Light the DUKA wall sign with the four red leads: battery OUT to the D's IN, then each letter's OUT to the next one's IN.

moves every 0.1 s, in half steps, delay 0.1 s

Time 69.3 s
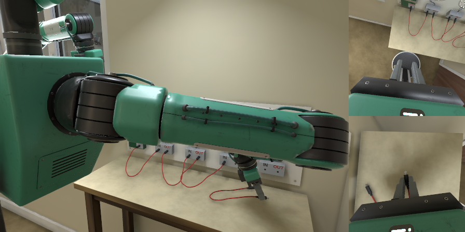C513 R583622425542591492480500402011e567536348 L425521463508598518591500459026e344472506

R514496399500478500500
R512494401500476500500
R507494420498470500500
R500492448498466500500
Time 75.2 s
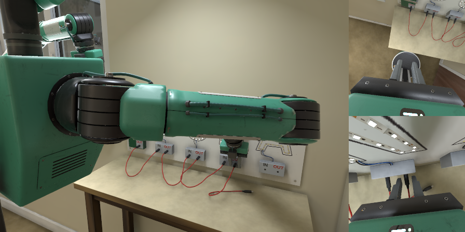C513 R570612475519591537590499456026e567532367 L425521463508598518591500459026e344471506

R490464456498522502500
R497478460496530502500
R501494470494534502500
R503506476494536504500
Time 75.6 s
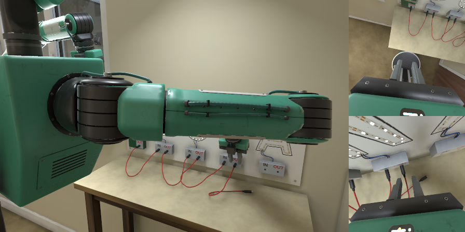C513 R569605467523591534583500444026e567529361 L425521462508598518591500459026e344471506

R505508476496536504500
R507508476496534504500
R505506476496534504500
R505506478496536504500
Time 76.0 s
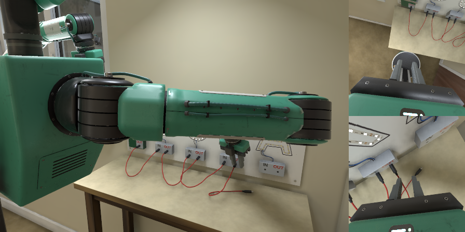C513 R570607462527593524565500424026e567530361 L425521463508598518591500459026e344471506

R507506482496536504500
R507506486496534504506
R507506486498534504500
R508506488498536506500
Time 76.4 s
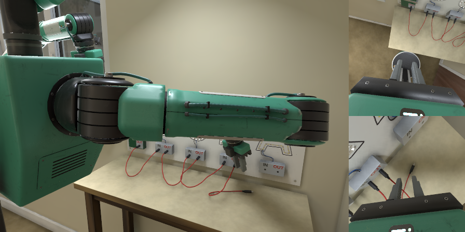C513 R572608458529595513542500409032e567531363 L425521463508598518591500459026e344471506

R510506490498536506500
R512506492498534506500
R512506496500534506500
R512506498500536504500
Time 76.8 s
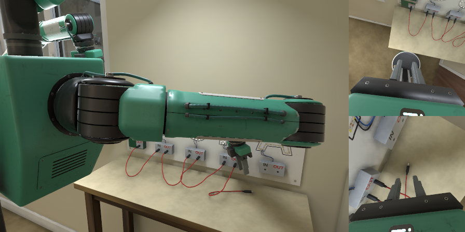C513 R575611456526596503513500401032e567533365 L425521463508598518591500459026e344471506

R512506498500536504500e497502522
R512506500500534506500
R512506500500534506500
R510520500500532506500
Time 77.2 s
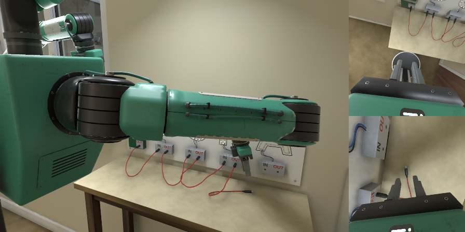C513 R578612456523597498490500401032e566533368 L425521463508598518591500459026e344471506

R510540500502530504500
R508552500502522502500
R502550500
R500534500500502500500
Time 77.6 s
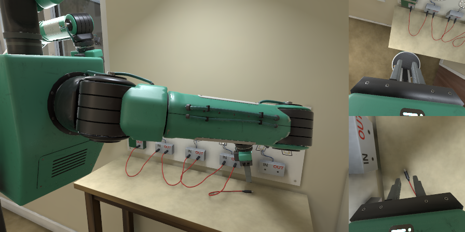C513 R580620456518598494468500405032e565537372 L425521463508598518591500459026e344471506

hold
hold
hold
R498498498
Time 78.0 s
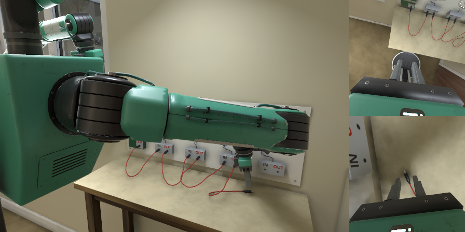C513 R581625456518598494467500405032e565539373 L425521463508598518591500459026e344471506

R498502500
R496518500
R494536500
R494540500
